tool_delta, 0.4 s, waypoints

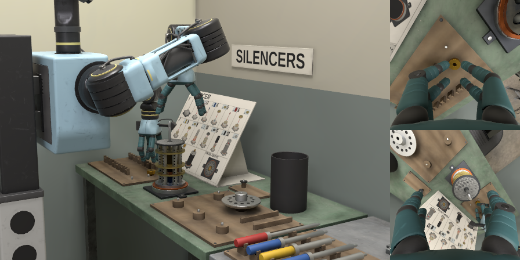R -43 251 1666, 0 100 1, -98 -1 20, 112, tips 18 -66 131, 19 66 131, -19 66 131, -19 -66 131. L -151 440 1843, 0 100 0, -29 0 -96, 19, tips 19 18 131, 19 -18 131, -19 -18 131, -19 18 131. Base. Camera 502, 0 18 98, 100 0 0

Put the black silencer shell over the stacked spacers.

R539341461503483529500t500500500i500500500m500500500r500500500 L500500500500500500501t500501500i500500500m500499500r500499500 B500500500
